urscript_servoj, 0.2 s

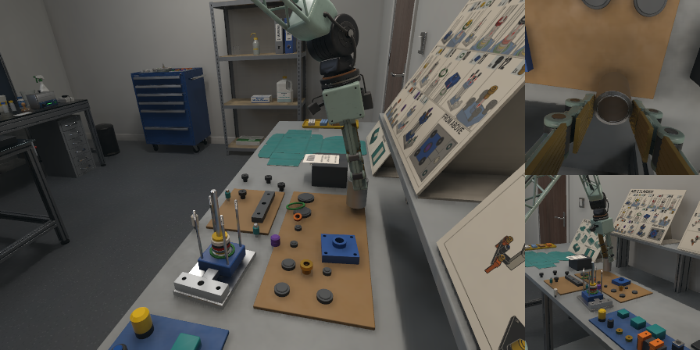R joints -21 53 72 -13 44 49, 1002 311 910, 23 -8 -97, 35 94 0, 51. Torso joints 99. Camera 707 -368 1248, 6 91 -42, 99 -9 -5
servoj([-0.3609, 0.9335, 1.2623, -0.2249, 0.7713, 0.8617])
rq_move(181)
set_torso([0.099])

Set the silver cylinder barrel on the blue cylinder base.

servoj([-0.3609, 0.9269, 1.2552, -0.2212, 0.7874, 0.8571])
rq_move(196)
